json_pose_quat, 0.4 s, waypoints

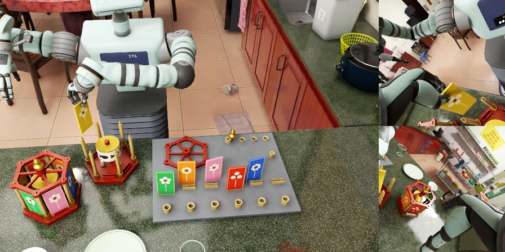R 386 -340 354, 0 0 -100, 100 0 0, 81, tips 13 -10 103, 18 89 104, 3 90 105. L 397 -137 281, -2 -3 -100, 57 82 -4, 2, tips 14 -34 103, 18 -48 104, 3 -48 103. Base. Camera 1349 159 1036, -73 6 -68, 8 100 0
{"right": {"position": [0.386, -0.340, 0.354], "rotation": [0.000, 0.707, 0.708, -0.001], "gripper": 0.081, "thumb": [0.013, -0.010, 0.103], "index": [0.018, 0.089, 0.104], "middle": [0.003, 0.090, 0.105]}, "left": {"position": [0.397, -0.137, 0.281], "rotation": [0.005, -0.297, -0.955, 0.020], "gripper": 0.002, "thumb": [0.014, -0.034, 0.103], "index": [0.018, -0.048, 0.104], "middle": [0.003, -0.048, 0.103]}, "base": [0.000, 0.000, 0.000]}

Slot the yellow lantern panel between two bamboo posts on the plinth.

{"right": {"position": [0.387, -0.340, 0.354]}, "left": {"position": [0.400, -0.131, 0.195], "rotation": [0.007, -0.298, -0.954, 0.021], "gripper": 0.000, "thumb": [0.014, -0.038, 0.101], "index": [0.018, -0.046, 0.103], "middle": [0.003, -0.046, 0.103]}}
